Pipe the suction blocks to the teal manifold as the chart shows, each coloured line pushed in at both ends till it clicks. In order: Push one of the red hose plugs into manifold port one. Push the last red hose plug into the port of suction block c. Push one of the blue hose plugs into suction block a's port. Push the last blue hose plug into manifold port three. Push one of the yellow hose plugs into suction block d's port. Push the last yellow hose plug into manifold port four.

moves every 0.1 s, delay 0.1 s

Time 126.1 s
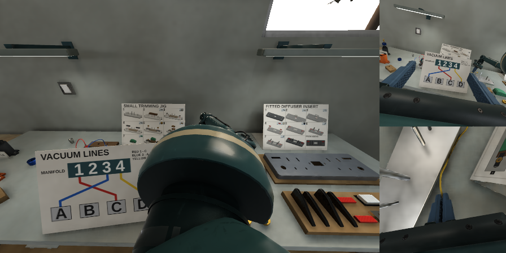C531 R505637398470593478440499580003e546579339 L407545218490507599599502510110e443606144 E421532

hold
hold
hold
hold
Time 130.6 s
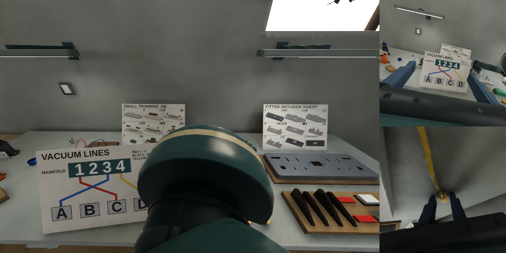C531 R528642413552575540439500579028e547584335 L407545218490507599599502510110e443606145 E421532

R496501499
hold
hold
R499501500
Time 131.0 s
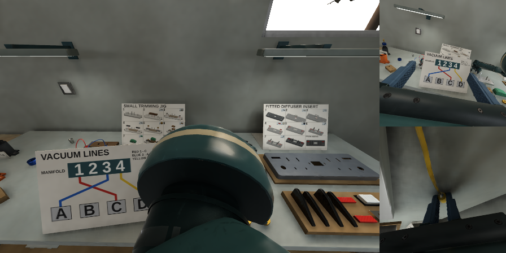C531 R527642412551577539439500579015e547584334 L407545218490507599599502510110e443606144 E421532

hold
R499500500
R499496500
R500491500
R501481500
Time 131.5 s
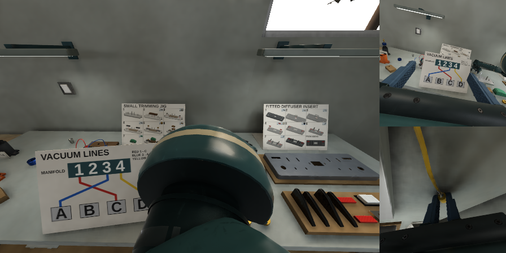C531 R527641412550578539439500579015e547583334 L407545218490507599599502510110e443606144 E421532

R500472500e507489502
R496465500499501502500e506488503
R491461499497502505500e502490505
R482460497496505510500e496494507
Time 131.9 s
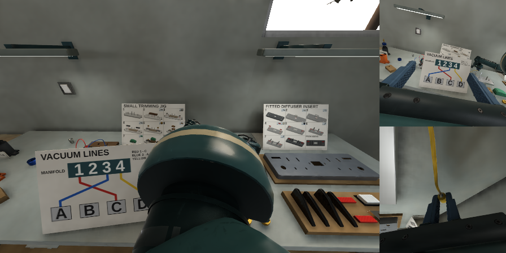C531 R526629412548579538439499580015e549580335 L407545218490507599599502510110e443606144 E421532

R474460495495507514500e490497510
R465462494493508517500e483499514
R459465493492509519500e478499517
R453469494492509519500e478492519
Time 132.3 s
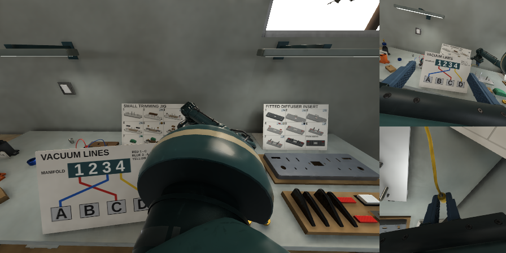C531 R511610409530592524450493587015e543578341 L407545218490507599599502510110e443606144 E421532

R449473494493509519500e482482520
R446477494493508518500e483478520
R443481494493508517500e483478518
R442483494494508517500e481482516
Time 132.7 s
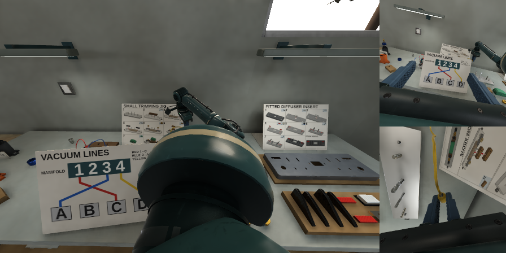C531 R488600406507599512464491593015e535570349 L407545218490507599599502510110e443606144 E421532

R441483494494508517500e479485514
R441485494494507517500e478487513
R440487495494507516500e478485512
R440491496495506514500e479481511
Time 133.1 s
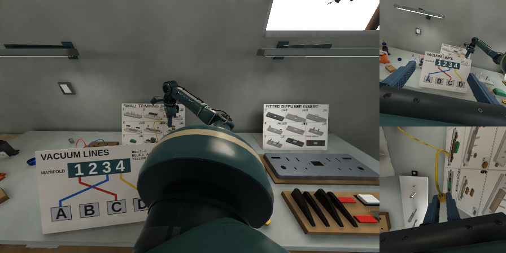C531 R463593404485599503476493597015e526563355 L407545218490507599599502510110e443606144 E421532

R439493497496506513500e478479510
R439495497496505513500e477473510
R438496497496505513500e477462509
R439497498496506513500
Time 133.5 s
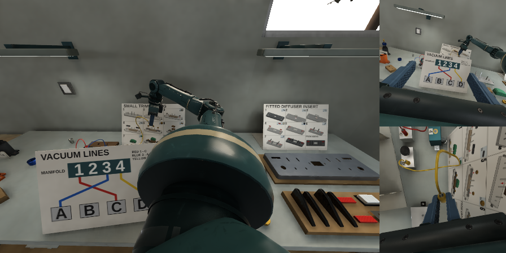C531 R437591402467595499485496599015e516550359 L407545218490507599599503510110e443606144 E421532

R442496499496506512500
R447496500497505511500
R454498500498504510500
R467499500498503508500
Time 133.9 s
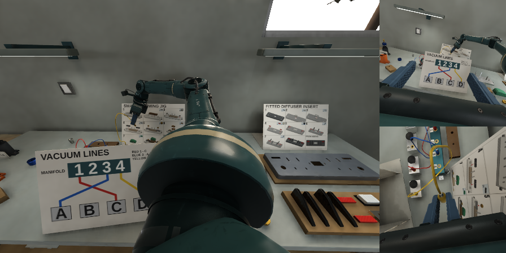C531 R415589401453588497493500600015e502532360 L407545218490507599599502510110e443606144 E421532

R479499500499502505500
R490501501
hold
hold
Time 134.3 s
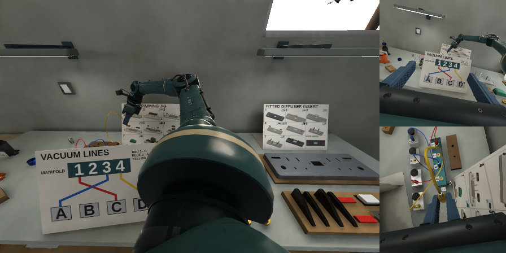C531 R409589401449586497495501600015e497531359 L407545218490507599599502510110e443606144 E421532

R501500500
hold
hold
hold
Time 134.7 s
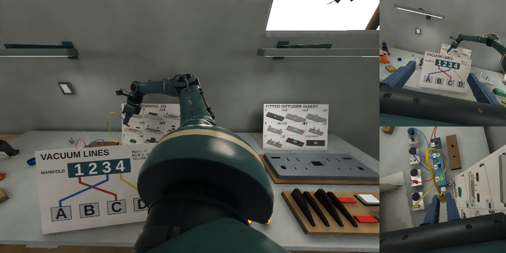C531 R409589401449586497495501600015e497531359 L407545218490507599599502510110e443606144 E421532

hold
hold
hold
R496498500500501502500
R491496499500503504500
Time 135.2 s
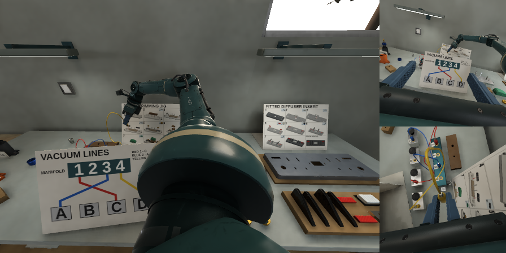C531 R409589401449586497495501600015e497531359 L407545218490507599599502510110e443606144 E421532

R483494498500505507500
R475491498501507510500
R467488498501510513500
R464486497502511515500
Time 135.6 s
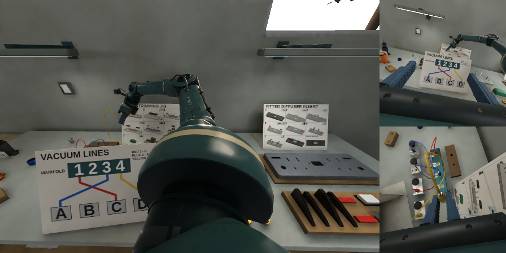C531 R401586401439579502504500600015e496530359 L407545218490507599599502510110e443606144 E421532

R466486497502510514500
R472488498501508512500
R480491498500506509500
R488495499500504505500
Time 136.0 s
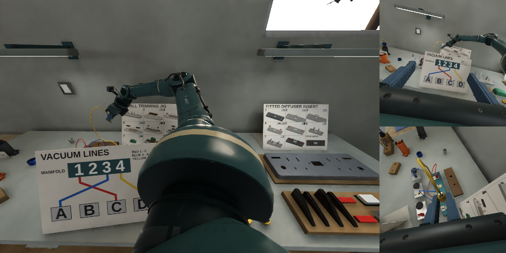C531 R387581400426567513517500599015e493529358 L407545218490507599599502510110e443606144 E421532

R494497500
R498499500501501501500
hold
hold
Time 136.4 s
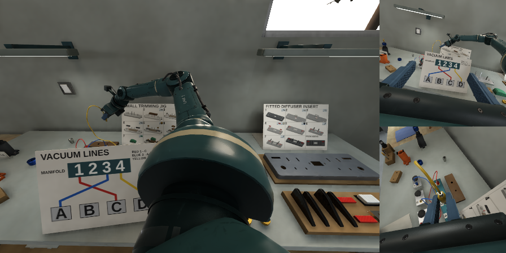C531 R385580399425564515520500598015e492528358 L407545218490507599599502510110e443606144 E421532

hold
R500503500e502507501 L500503500
R500509500e501513501 L500509500e501509500
R501515501e500517500 L500515500e500515500
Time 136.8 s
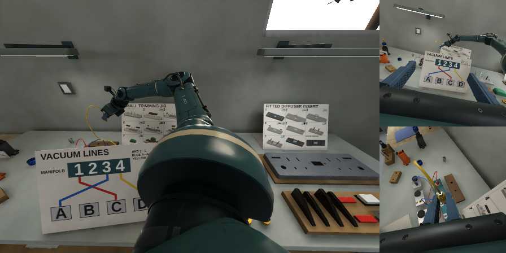C531 R385580399425564515520500598015e492529358 L407545218490507599599502510110e443606144 E421531

R500520500e500520500 L500520500e500520500
R500525500e499523500 L500525500e502523500
R500528500e499524500 L500527500e505525500
R500525500e499523500 L500524500e503523500
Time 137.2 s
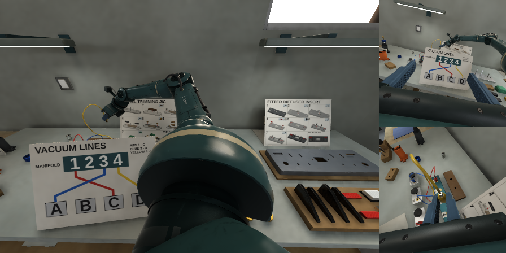C531 R385582399425564515520500598015e492530358 L407546218490507599599502510110e444607144 E421532

R500520500e500521500 L500521500e500521500
R500520500e500521500 L500521500e499521500
R500521500e500522500 L500522500e500521500
R500522500e500522500 L500522500e500521500
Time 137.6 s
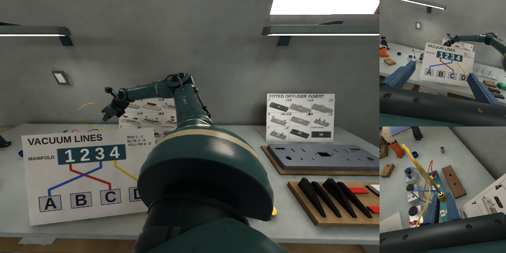C531 R385582399425564515520500598015e492529358 L407546218490507599599503510110e444606144 E421532

R500522500e500521500 L500521500e500521500
R500521500e500521500 L500521500e500521500
R500520500e500521500 L500521500e500521500
R500520500e500521500 L500520500e499520500
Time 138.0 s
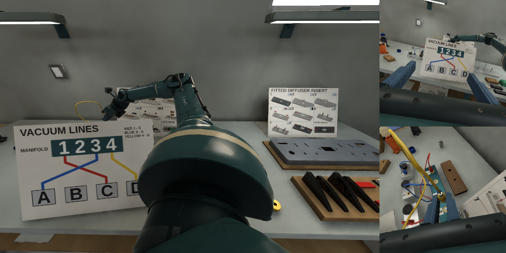C531 R385582399425564515520500598015e492530358 L407547218490507599599502510110e445607144 E421532

R500520500e500520500 L500519500e499520500
R500521500e500520500 L500520500e500520500
R500519500e500520500 L500520500e500520500
R500518500e500520500 L500519500e499520500
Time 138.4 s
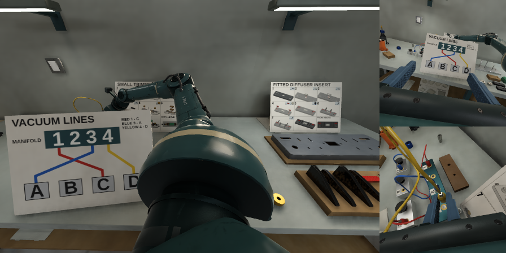C531 R385582399425564515520500598015e492530358 L407547218490507599599502510110e445607144 E421532

R500515500e501519500 L500515500e495518500
R500510500e501514500 L500510500e494513499
hold
hold
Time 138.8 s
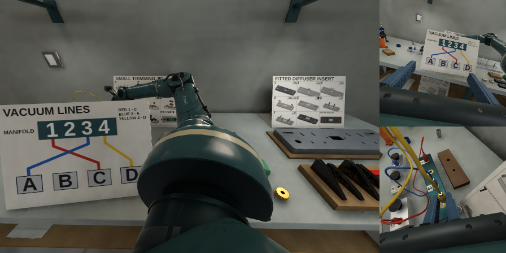C531 R385580399425564515520500598015e493529358 L407544218490507599599502510110e443606144 E421532

hold
R500502500
L500501500
hold
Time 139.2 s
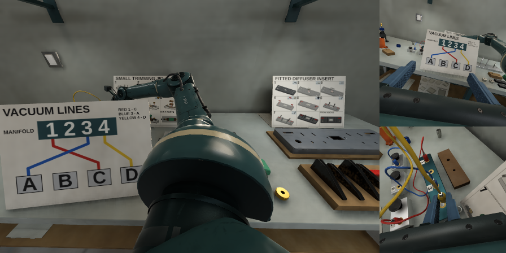C531 R385580399425564515520500598015e493529358 L407545218490507599599502510110e443606144 E421532

R500502499
R500504497
R500506496
R499505497
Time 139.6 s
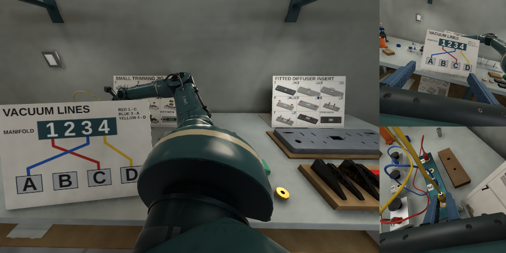C531 R385581398425564515520500598015e493529358 L407545218490507599599502510110e443606144 E421532

R500505497
R500505497
R500505498e498497499
R500506499
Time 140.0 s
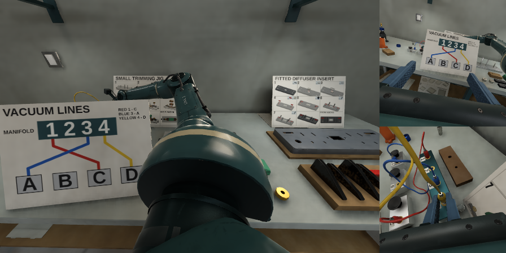C531 R385583397425564515520500598015e493529358 L407545218490507599599502510110e443606144 E421532

R499506500
R500506500
R500506500
R500508500
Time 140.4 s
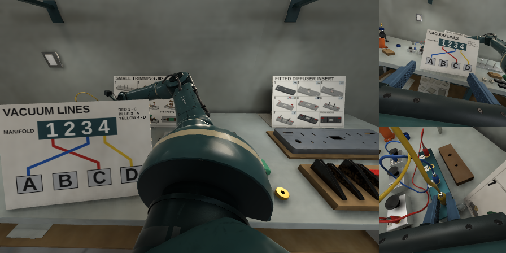C531 R384585397424564515520500598015e492529358 L407545218490507599599503510110e443606144 E421532

R500509500
R500509500
R500510500
R500512501
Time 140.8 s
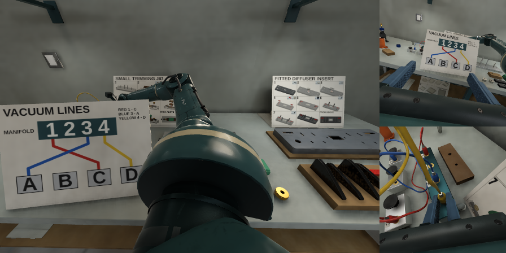C531 R384587397424563516520500598015e491530359 L407545218490507599599503510110e443606144 E421532

R500514501
R500515501
R500515500
R501517500
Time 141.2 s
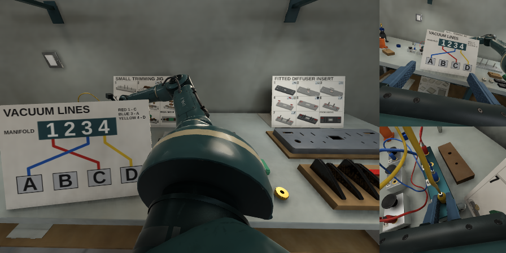C531 R384588398423562516520500598015e491531359 L406545218490507599599503510110e443606144 E421532

R499503501500500500500
R500503501499499498500
hold
hold
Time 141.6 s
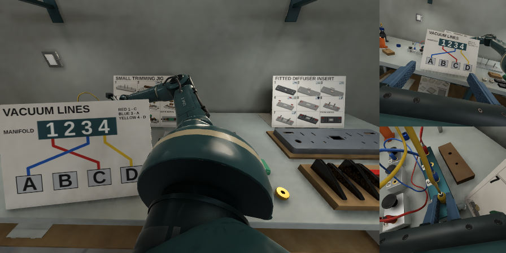C531 R384588397423563515519500598015e492531359 L407545218490507599599502510110e443606144 E421532

hold
hold
R501501500500500498500
R501500500
hold
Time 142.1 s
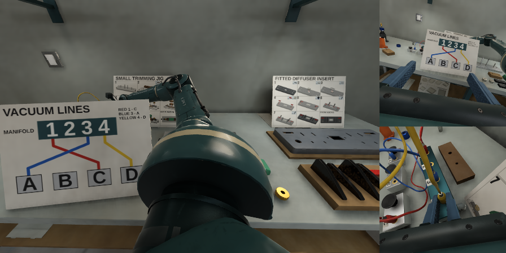C531 R385588397424563515519500598015e492531358 L407545218490507599599502510110e443606144 E421532

hold
hold
R501499500
R501498500
hold
hold
R500499500500500500500
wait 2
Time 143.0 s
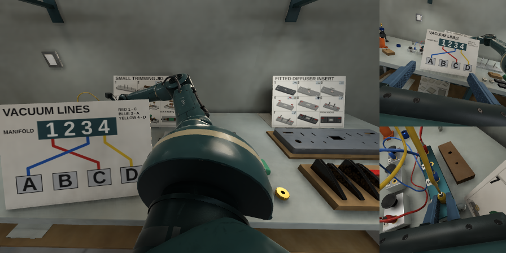C531 R384588397424564515519500598015e491531358 L407545218490507599599502510110e443606144 E421532

hold
R501499500500500500515
R501499500500500500508
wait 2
R501500500
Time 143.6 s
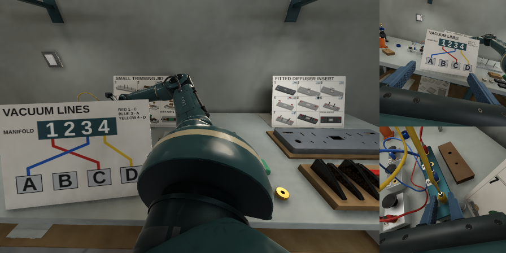C531 R385587397424564515519500598023e492530358 L407545218490507599599502510110e443606144 E421532

R503498500
R506495499
R509492498
R513487497
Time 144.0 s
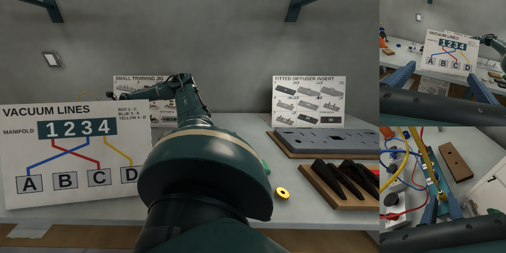C531 R386586397424564515519500598023e493530359 L407545218490507599599502510110e443606144 E421532

R515480496
R516473496499500499506
R515467497
R514462497499499498520
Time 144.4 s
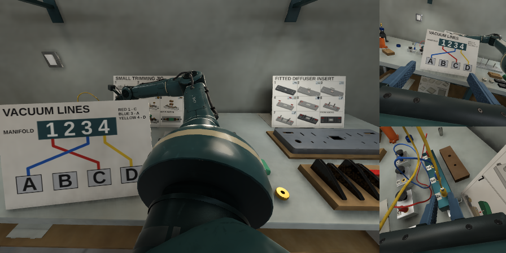C531 R394574396425564515520500598029e504528359 L407545218490507599599502510110e443606144 E421532

R513458497499499496500
R512455497499499494524
R511454498499499494500
R510456498499498494524
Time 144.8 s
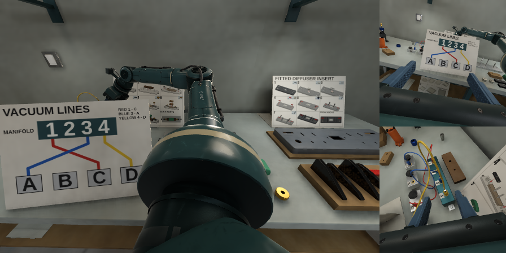C531 R399556395429569513518501598061e507522357 L407545218490507599599502510110e443606144 E421532

R509461498499498494500
R506469498499499495510
R504479499500499497500
R503488499500499498500
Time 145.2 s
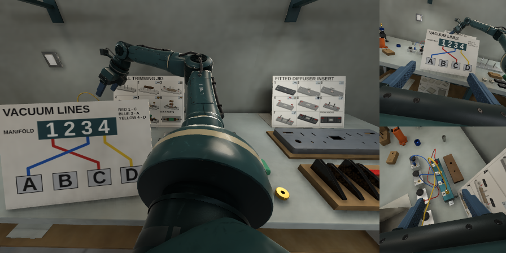C531 R402542394434574511516500599080e505515355 L407545218490507599599502510110e443606144 E421532

hold
R500499500
hold
hold
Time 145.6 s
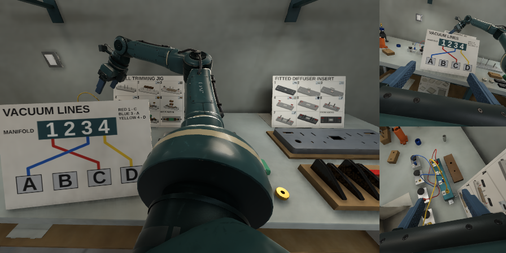C531 R402541394434575510516500599080e504514355 L407545218490507599599502510110e443606144 E421532

hold
hold
hold
hold
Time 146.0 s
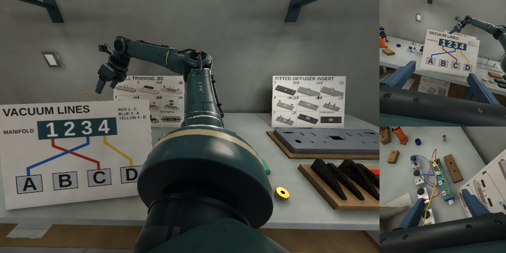C531 R402541394434575510516500599080e504514355 L407545218490507599599502510110e443606144 E421532

hold
hold
hold
hold
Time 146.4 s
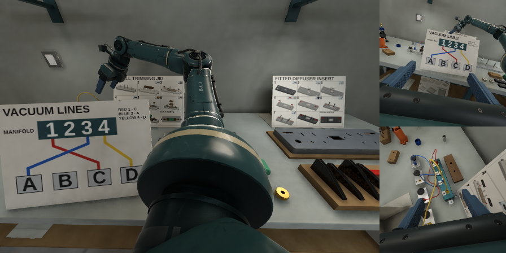C531 R402541394434575510516500599080e504514355 L407545218490507599599502510110e443606144 E421532

done
